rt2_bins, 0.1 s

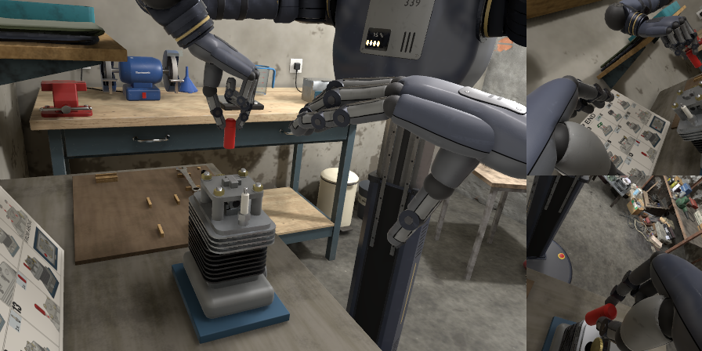R 445 -105 1129, -1 0 -100, -80 61 1, 4, tips 18 34 124, 18 61 126, 7 45 62, -10 43 56, -22 42 51. L 594 195 1166, 3 -64 -76, -4 76 -65, 96, tips 15 12 123, 21 -106 124, 4 -107 125, -13 -107 121, -28 -103 103. Base. Camera 895 335 1286, -72 -58 -36, -65 76 7

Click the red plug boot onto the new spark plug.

0 139 143 130 127 128 130 255 128 128 128 128 128 128 128 128 128 128 128 128 128 128 128 128 128 128 128 128 128 0 128 128 128 128 128 128 128 128 128 128 128 128 128 128 128 128 128 128
